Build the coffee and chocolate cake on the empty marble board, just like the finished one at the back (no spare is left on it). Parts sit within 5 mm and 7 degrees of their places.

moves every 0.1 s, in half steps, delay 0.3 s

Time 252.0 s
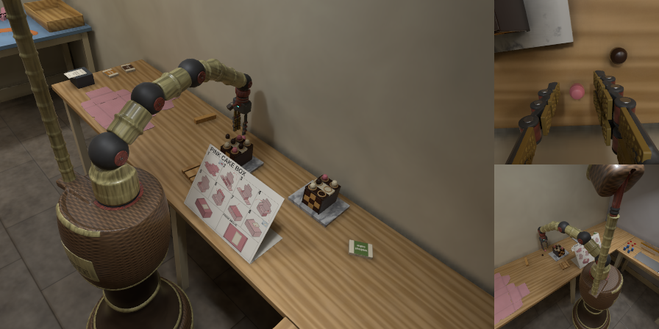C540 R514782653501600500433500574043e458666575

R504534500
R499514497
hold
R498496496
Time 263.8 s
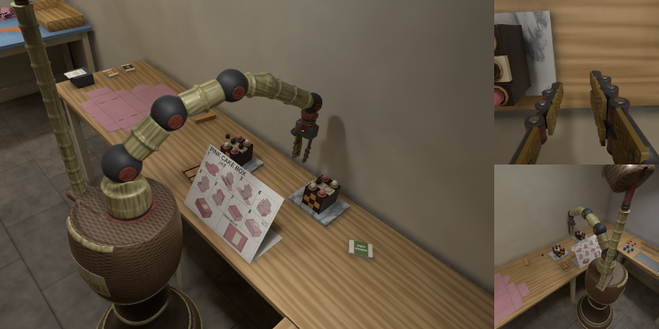C540 R580759575500600500432500574034e496648524

R427504589500500500504
R424506587
R422504586501500498504
R420504582
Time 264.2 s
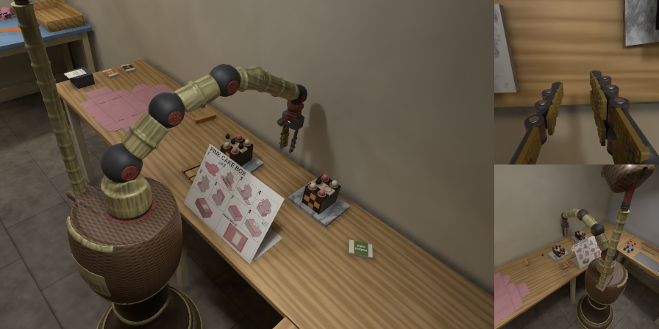C540 R567760594500600500432500574034e490649534

R419504579
R416506577
R414506576
R412506572
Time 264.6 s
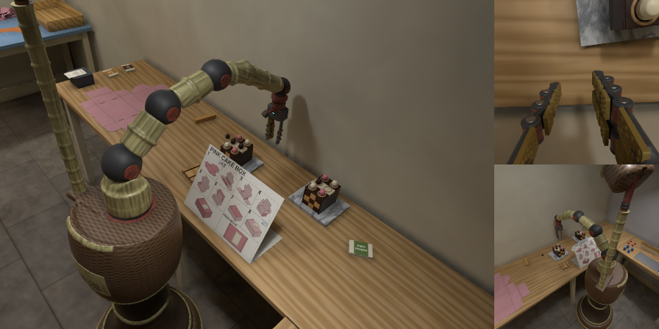C540 R551762612501600500432501574040e482649543

R409506568502500501503
R409506565
R407504564
R405506563
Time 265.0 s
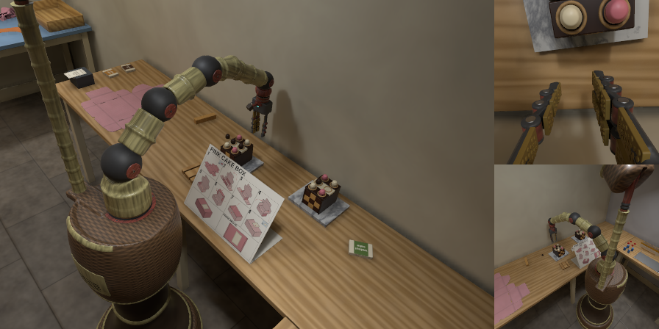C540 R534764628501600500432501574040e474650552

R403508559
R404516555
R409526551
R419546541
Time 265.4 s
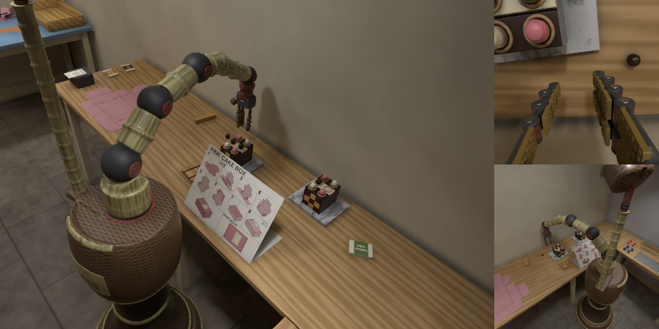C540 R515766641500600500432500574043e465651559

R432558533
R448556522
R465542514
R482518505
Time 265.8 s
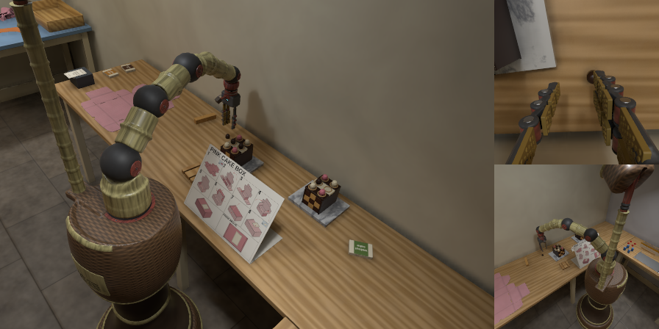C540 R497773652500600500432500574043e456655566

R494504498
hold
hold
hold
